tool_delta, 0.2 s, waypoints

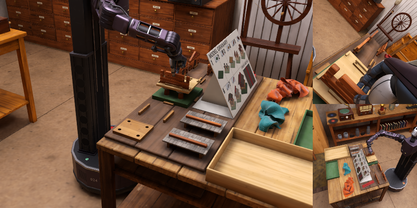R 102 624 1399, 1 100 -2, 41 2 91, 8, tips 13 26 105, 20 47 105, 6 46 106, -9 36 47, -19 35 43. Base. Camera 778, 1 49 87, 100 -3 0

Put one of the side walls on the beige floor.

R500500500500501500514t500496500i500509500m500511499r500498503l500499503 B500500500
